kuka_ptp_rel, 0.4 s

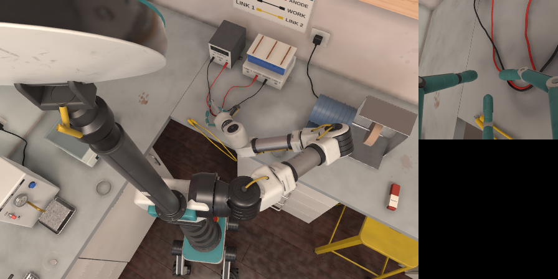R joints 77 53 -126 132 -16 -49 -84, 507 -29 975, 68 46 -57, -47 -32 -82, 37, tips 0 -25 199, 22 12 199, -21 12 199. Torso joints 451. Base. Camera -176 -207 2282, 37 12 -92, 11 -99 -8

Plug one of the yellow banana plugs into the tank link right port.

PTP_REL {A1 -1.75, A2 -5.11, A3 -0.57, A4 -3.43, A5 -1.27, A6 6.92, A7 -3.27}
GRIP(36.7)
